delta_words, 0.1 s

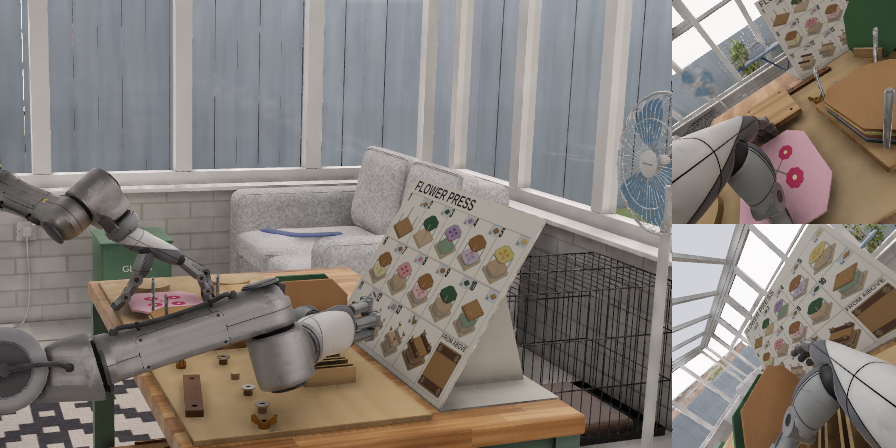R -27 426 1542, -34 5 94, 94 0 34, 104, tips 6 -34 118, 25 136 118, 6 137 119, -12 137 115. L -294 509 1827, 5 100 -8, -94 2 -34, 104, tips 6 31 122, 25 -132 122, 6 -132 123, -11 -133 118. Base. Camera 526, 1 19 98, 100 -3 0

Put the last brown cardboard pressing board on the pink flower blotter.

R left 1 down 1 away 3t500500499i500500500m500500500r500499501 Lt500499501i500501501m500502502r500502502 B500500500
